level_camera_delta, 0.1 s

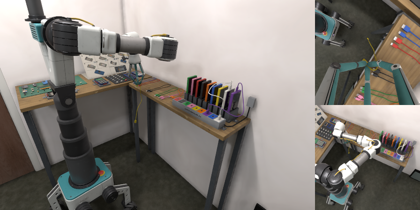R -133 442 1153, 8 100 6, 78 -10 62, 2, tips 0 -9 198, 4 4 198, -6 3 198. Base. Camera 1358, 0 47 88, 100 0 0

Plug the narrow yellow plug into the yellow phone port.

R500500500500500500498t500504498i495497498m506497497 B500500500
